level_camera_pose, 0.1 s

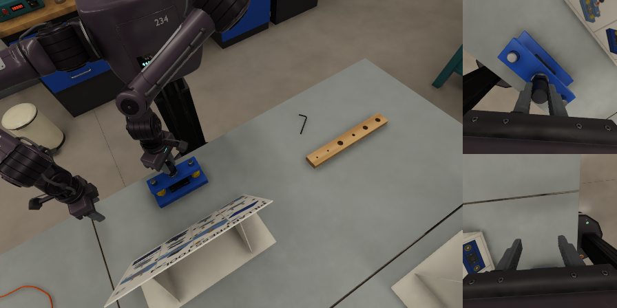R -480 734 279, 0 100 0, -50 0 86, 60. L -262 708 404, 0 100 0, -35 0 -94, 25. Base. Camera 856, -7 85 53, 100 9 0
R380683320500600500450500586060 L434677351500600500465500406025 B500500500

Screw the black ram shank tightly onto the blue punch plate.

L434677351500600500428500431035
